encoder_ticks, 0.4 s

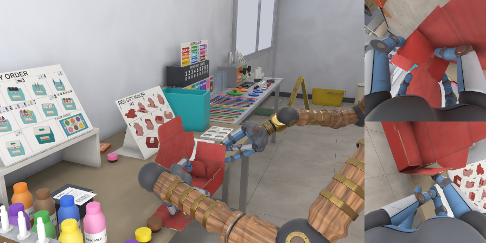R joints 85 50 -116 130 17 -47 112, 641 -152 862, 75 40 -53, 55 -82 15, 0, tips 0 27 161, 32 6 189, -1 36 190, -32 4 190. L joints 53 39 -69 84 90 -78 -73, 707 117 814, 5 -84 -54, 0 55 -84, 99, tips 0 46 178, 80 2 181, 0 -73 179, -79 4 183. Torso joints 301. Base. Camera 265 1083 1377, 40 -87 -29, -91 -42 0
3011,2618,728,3529,2240,1518,3323,0,0,27,161,32,6,189,-1,36,190,-32,4,190,2652,2495,1259,3009,3074,1166,1213,99,0,46,178,80,2,181,0,-73,179,-79,4,183,301,0,0,2048

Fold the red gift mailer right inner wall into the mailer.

2879,2590,801,3515,2244,1392,3315,0,0,29,160,31,5,189,-1,33,190,-32,4,190,2652,2489,1263,2998,3083,1166,1201,106,0,52,178,75,1,182,0,-72,178,-76,4,184,301,0,0,2048
